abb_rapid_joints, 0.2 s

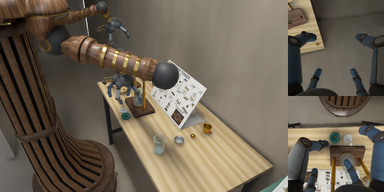R joints 40 79 -116 138 62 -82 56, 396 -87 879, 2 0 -100, 69 72 1, 73, tips 0 -42 179, 95 0 179, -2 51 180, -110 0 179. L joints 92 68 -87 137 48 -96 -11, 557 492 1052, 44 23 -87, -65 74 -14, 150, tips 0 85 179, 85 0 179, 0 -85 179, -85 0 179. Torso joints 370. Base. Camera 91 -1104 1642, 32 75 -58, 92 -39 0
T_ROB_R: MoveAbsJ [40.0,78.9,-116.2,137.6,61.7,-81.5,56.3], vmax, fine, tool0;
T_ROB_R: g_MoveTo 73.5;
T_ROB_R: Set_thumb [0.0,-42.0,179.2];
T_ROB_R: Set_index [95.3,-0.1,178.7];
T_ROB_R: Set_middle [-1.8,51.1,179.8];
T_ROB_R: Set_ring [-110.1,-0.1,178.9];
T_ROB_L: MoveAbsJ [92.4,67.5,-86.9,136.6,48.0,-95.5,-11.3], vmax, fine, tool0;
T_ROB_L: g_MoveTo 149.9;
T_ROB_L: Set_thumb [0.0,84.8,179.2];
T_ROB_L: Set_index [84.6,0.0,179.1];
T_ROB_L: Set_middle [0.0,-84.7,179.1];
T_ROB_L: Set_ring [-84.7,0.0,179.1];
Set_torso [369.9];
Set_base [0.0,0.0,0.0];

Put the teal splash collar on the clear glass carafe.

T_ROB_R: MoveAbsJ [41.1,79.0,-116.0,137.1,62.9,-81.1,55.3], vmax, fine, tool0;
T_ROB_R: Set_thumb [0.0,-41.1,178.4];
T_ROB_R: Set_index [95.0,-0.1,178.8];
T_ROB_R: Set_middle [-1.8,51.2,179.7];
T_ROB_R: Set_ring [-109.7,-0.1,179.0];
T_ROB_L: MoveAbsJ [92.4,67.6,-86.9,136.6,48.1,-95.5,-11.3], vmax, fine, tool0;
T_ROB_L: g_MoveTo 150.6;
T_ROB_L: Set_index [85.0,0.0,179.1];
T_ROB_L: Set_middle [0.0,-85.1,179.1];
T_ROB_L: Set_ring [-85.1,0.0,179.1];
Set_base [0.0,-0.1,0.0];
